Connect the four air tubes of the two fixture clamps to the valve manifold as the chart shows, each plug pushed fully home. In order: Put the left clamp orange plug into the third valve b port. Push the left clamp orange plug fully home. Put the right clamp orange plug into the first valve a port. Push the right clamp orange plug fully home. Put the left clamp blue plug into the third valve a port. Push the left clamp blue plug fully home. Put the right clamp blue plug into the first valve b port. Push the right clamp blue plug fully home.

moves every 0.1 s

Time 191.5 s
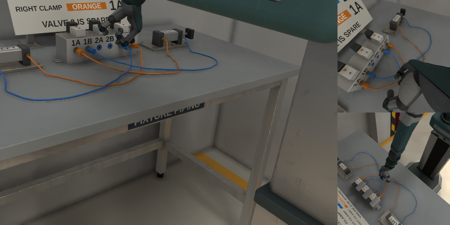C525 R467566494432573497558557558022t517521606i517572608m507543574e504430448

R512490475511491502500
R509492479510493501500
R506495483508495501500
R504497489505497501500
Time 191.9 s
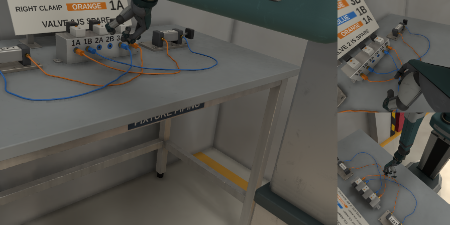C525 R472562486430572500550549572022t517521606i517572608m507543574e505426446

R501499495
hold
hold
hold
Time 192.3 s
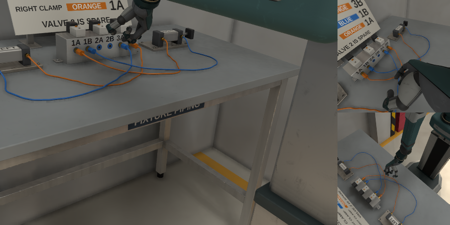C525 R472562484430572500549547573022t517521606i517572608m507543574e505426446

hold
hold
hold
hold
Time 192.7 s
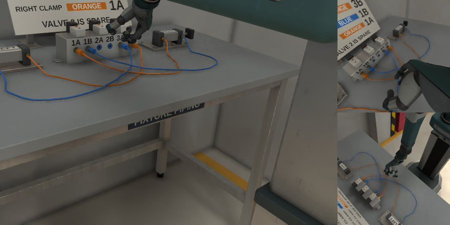C525 R472562484430572500549548573022t517521606i517572608m507543574e505426446

hold
hold
hold
hold
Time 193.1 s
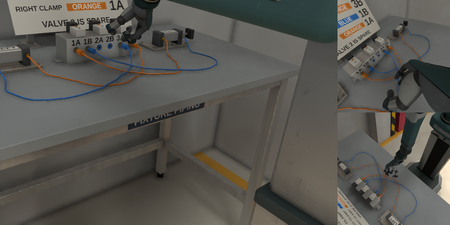C525 R472562484430572500549548573022t517521606i517572608m507543574e505426446

done
